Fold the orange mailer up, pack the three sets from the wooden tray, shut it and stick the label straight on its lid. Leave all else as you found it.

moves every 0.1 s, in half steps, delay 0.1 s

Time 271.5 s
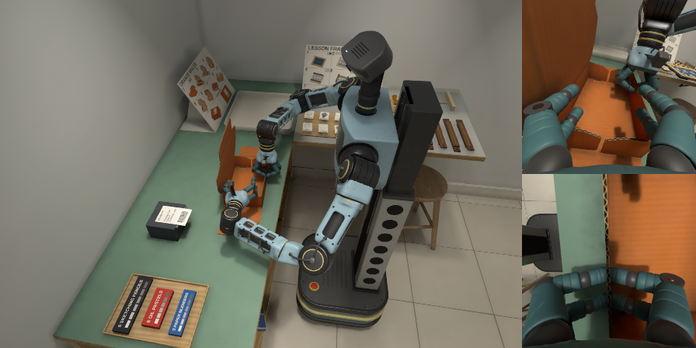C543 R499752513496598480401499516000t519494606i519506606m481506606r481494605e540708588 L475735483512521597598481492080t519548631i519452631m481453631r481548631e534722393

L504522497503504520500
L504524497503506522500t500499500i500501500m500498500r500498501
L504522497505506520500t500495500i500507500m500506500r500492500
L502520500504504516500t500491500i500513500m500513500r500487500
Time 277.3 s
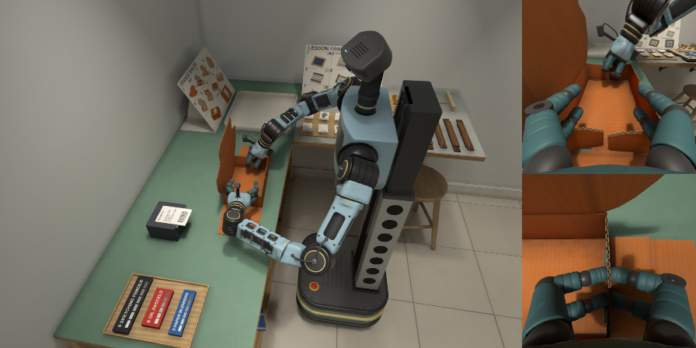C543 R480752535450586506513500599000t519494607i519507606m481507607r481493607e551714593 L477737484512521597599500488076t519546631i519454631m481453632r481545631e536724394

hold
hold
Rt500505498i500492496m500492496r500507496 Lm500500499r500503499
R502524502t500508495i500487491m500487491r500513491
R502522502t500510492i500484487m500485487r500515487 Lm500500499
R502520500
Rt500510493m500485488 Lr500504500
Lm500499500
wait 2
L500498500m500499501
L499484496t500496497i500505495m500505494r500496495
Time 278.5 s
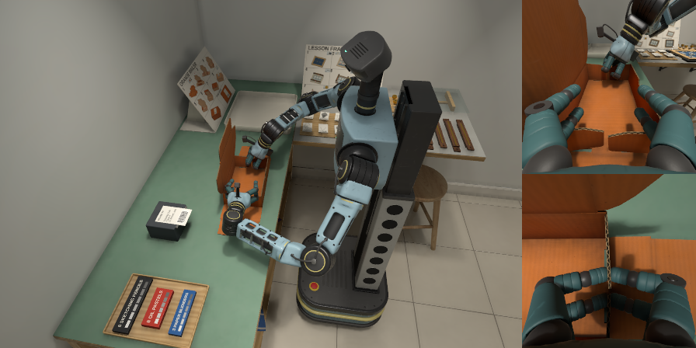C543 R480753535450587506513500599000t519494606i519506605m481506606r481494606e551715593 L477737484512521597599500487076t519546631i519454631m481454631r481546631e536724394

L495468466t500487486i500514484m500516483r500486484
L491456437499498496500t500484482i500516482m500516482r500483482
L493464432490488485500t500487485i500513485m500512486r500486485
L495480446478474471500t500491490i500509490m500508491r500491490
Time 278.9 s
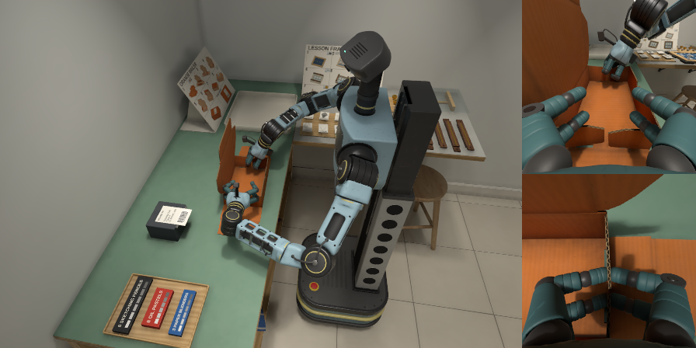C543 R480753535450587506513500599000t519494606i519506605m481506606r481494606e551715593 L476733480512521597599499488051t519533619i519466619m481467619r481534619e537722391

L495496464468464458500t500492495i500508494m500508495r500491494
L499508476463458451500t500500499i500500499m500501500r500499500
L497512480460456447500t500497498i500506497m500506497r500494497
L498514482460454447500t500496499i500504499m500502499r500496499
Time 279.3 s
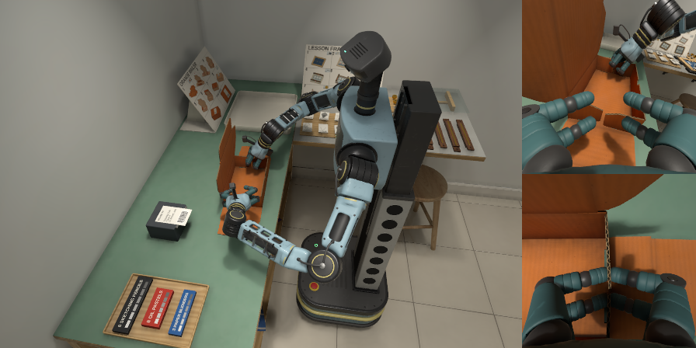C543 R480753535450587506513500599000t519494606i519506605m481506606r481494606e551715593 L475732472502534594598480506032t519524610i519476610m481476610r481524610e539714382

L498516484460452447500r500498498
L498518484460452447500t500497498i500505497m500506497r500495497
L496520484460452447500t500494496i500511494m500513493r500489494
L496520484460454447500t500500501i500500501m500501500r500500501
